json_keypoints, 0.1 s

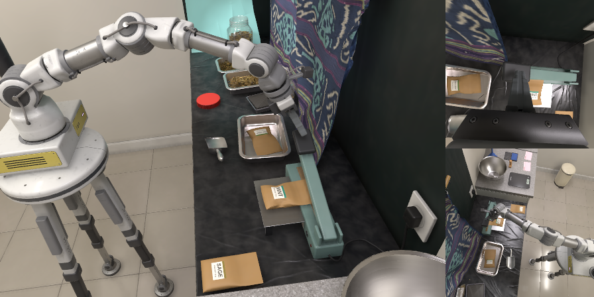R 776 -149 234, 44 -1 -90, -1 -100 1, 0. Camera 545 -879 798, 1 78 -63, 99 -9 -10
{"arm": {"points": [723.2, -147.4, 341.4, 775.7, -139.0, 233.4, 775.5, -159.0, 233.6]}}

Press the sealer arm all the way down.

{"arm": {"points": [729.7, -141.8, 311.2, 782.7, -132.6, 203.5, 782.5, -152.6, 203.5]}}
